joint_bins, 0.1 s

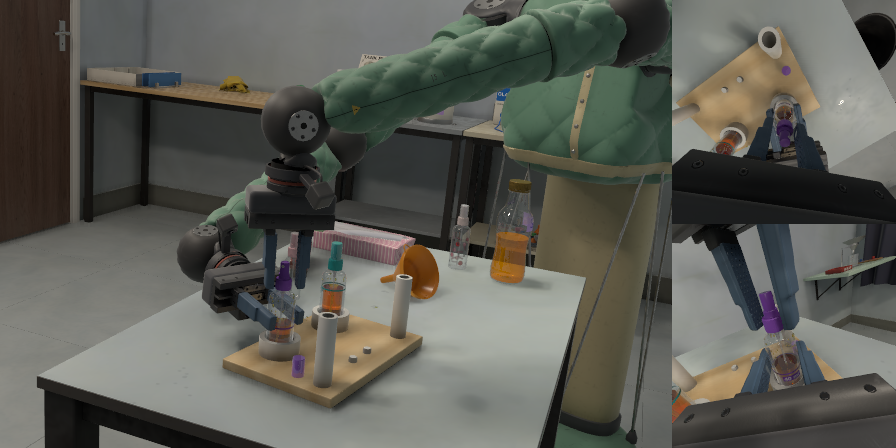R joints 60 8 -59 35 140 -58 81, 1047 78 69, 15 98 -14, 99 -15 0, 35. L joints 93 9 -121 46 114 -70 89, 1046 76 123, 0 0 -100, 83 -55 0, 30. Torso joints 655. Base. Camera 1727 756 449, -73 -64 -25, -67 73 9

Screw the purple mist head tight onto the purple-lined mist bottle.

128 128 128 128 128 128 128 75 127 128 129 127 129 127 127 38 128 128 128 128
